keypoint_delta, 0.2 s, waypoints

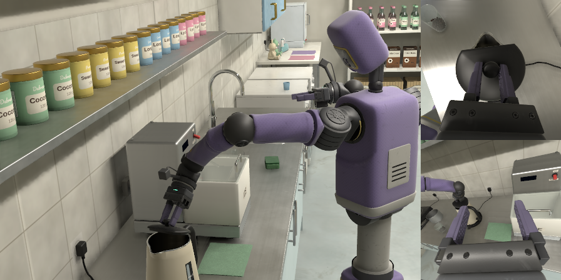R 256 390 1638, -100 7 -6, -5 16 99, 68. L -147 632 1299, -40 70 -59, -77 10 63, 24. Camera 1807, -2 30 95, 100 5 0

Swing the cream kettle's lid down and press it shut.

R500500500500500500500500500 L507526475485497518465504525
